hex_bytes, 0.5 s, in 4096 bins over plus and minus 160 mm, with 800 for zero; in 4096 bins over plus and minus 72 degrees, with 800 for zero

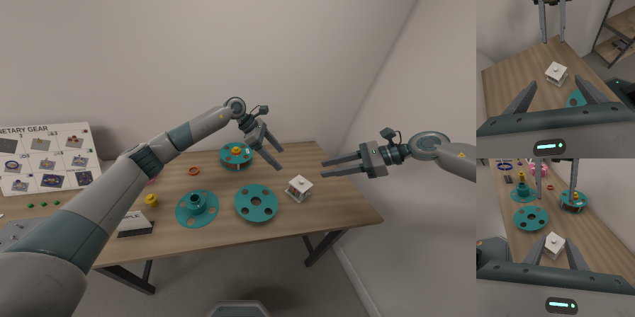R 326 425 422, -71 64 31, 40 0 92, 50. L 162 415 474, 69 71 -18, -26 0 -97, 100. Base. Head 0 41. Camera 607, 0 66 75, 100 0 0

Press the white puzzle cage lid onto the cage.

8108037C88008008009C8800800800800800800381800800800800800
